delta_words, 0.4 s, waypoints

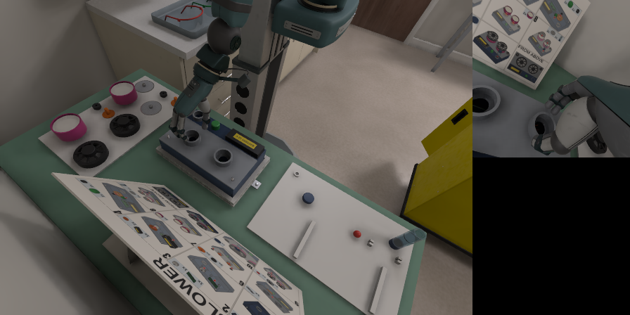R -83 456 407, 3 100 -6, -78 -2 -62, 47, tips 15 15 124, 24 78 125, 7 77 126. Base. Camera 563, 5 81 58, 100 -6 0

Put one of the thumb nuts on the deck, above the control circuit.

R right 58 up 8 near 13 tipaway 3 ccw 10 tipleft 2 close 8t500505500i500495500m500494499 B500500500
